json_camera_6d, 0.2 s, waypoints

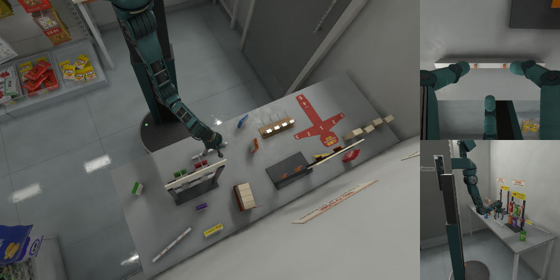R 4 39 1200, -7 35 94, -100 -9 -4, 68, tips 0 -43 152, 36 21 153, -36 21 153. Base. Camera 1226, 7 -35 -94
{"arm": {"position": [0.004, 0.039, 1.200], "rotation": [-0.066, 0.934, -0.351, -0.995, -0.087, -0.044], "gripper": 0.068, "thumb": [0.000, -0.043, 0.152], "index": [0.036, 0.021, 0.153], "middle": [-0.036, 0.021, 0.153]}, "base": [0.000, 0.000, 0.000]}

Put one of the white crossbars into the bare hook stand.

{"arm": {"position": [0.003, 0.046, 1.219], "rotation": [-0.065, 0.934, -0.351, -0.995, -0.086, -0.044], "gripper": 0.068, "thumb": [0.000, -0.043, 0.153], "index": [0.036, 0.022, 0.153], "middle": [-0.036, 0.022, 0.153]}, "base": [0.000, 0.000, 0.000]}
